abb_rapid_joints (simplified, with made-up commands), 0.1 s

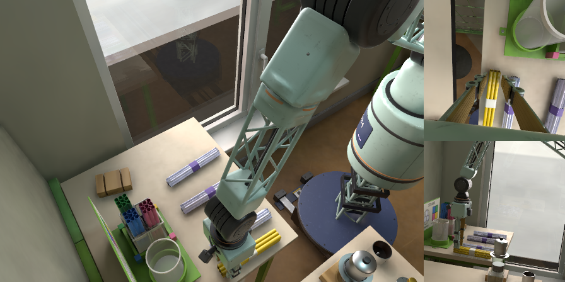R joints -47 55 106 -1 20 5, 546 552 821, 0 -1 -100, 68 -73 1, 45. Torso joints 220. Base. Camera 517 858 1802, 13 -60 -79, -98 -20 -1
MoveAbsJ [-47.0,54.7,105.7,-0.9,19.7,5.1], v10, fine, tool0;
g_MoveTo 44.6;
Set_torso [220.3];
Set_base [0.0,0.0,0.0];

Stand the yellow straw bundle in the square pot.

MoveAbsJ [-47.0,55.5,105.7,-0.9,18.5,5.1], v80, fine, tool0;
